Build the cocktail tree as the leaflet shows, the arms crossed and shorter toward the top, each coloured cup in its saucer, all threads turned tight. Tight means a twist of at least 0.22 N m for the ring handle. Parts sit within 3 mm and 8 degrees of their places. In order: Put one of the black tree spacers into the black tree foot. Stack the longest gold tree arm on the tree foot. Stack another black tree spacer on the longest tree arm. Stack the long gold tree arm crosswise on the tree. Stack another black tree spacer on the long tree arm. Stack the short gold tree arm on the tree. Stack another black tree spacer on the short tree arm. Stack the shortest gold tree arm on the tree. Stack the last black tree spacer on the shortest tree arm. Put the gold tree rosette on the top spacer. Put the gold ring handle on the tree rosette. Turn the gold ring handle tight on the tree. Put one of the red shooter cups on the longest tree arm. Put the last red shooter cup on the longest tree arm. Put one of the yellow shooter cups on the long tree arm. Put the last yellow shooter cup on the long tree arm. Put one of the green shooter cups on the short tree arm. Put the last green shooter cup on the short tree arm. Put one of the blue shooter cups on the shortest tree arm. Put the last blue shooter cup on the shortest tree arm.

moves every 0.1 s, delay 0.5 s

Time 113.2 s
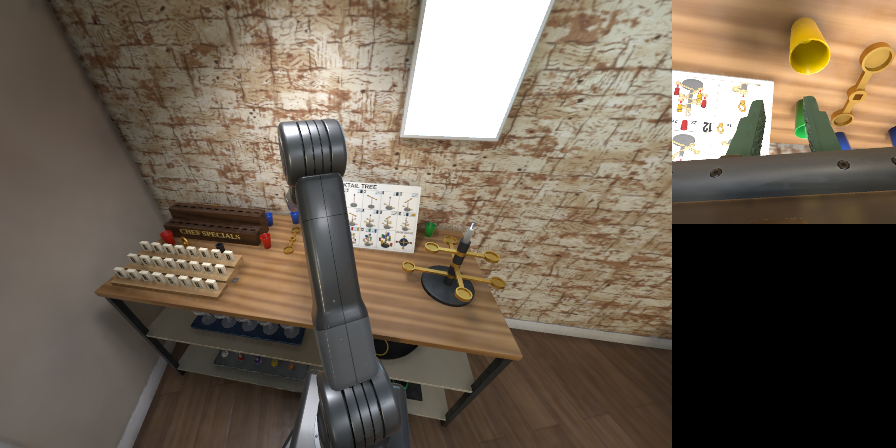C535 R477647440499594534400500495034e488535348 E509536

R470525514499503500500
R480519510
R489512505
R496505502
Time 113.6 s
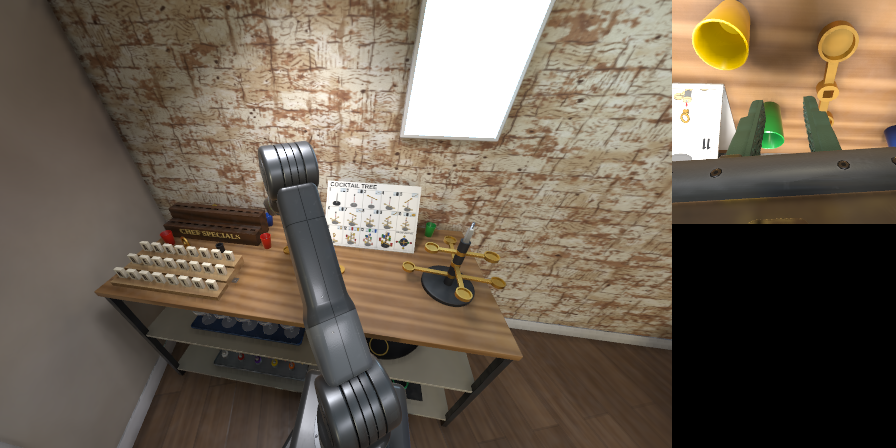C535 R461656448502595532400500505034e476548358 E509536

hold
hold
hold
hold
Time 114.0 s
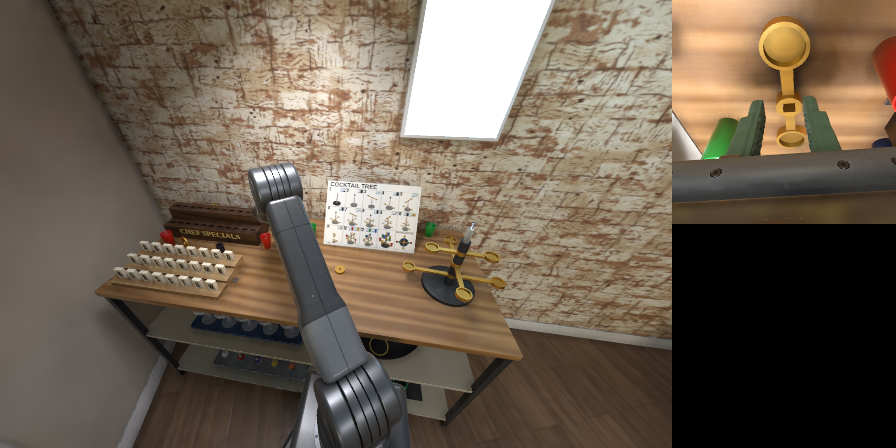C535 R449666454503595530400501508034e469558363 E509536

hold
R503499498
hold
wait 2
R501503499500500500490
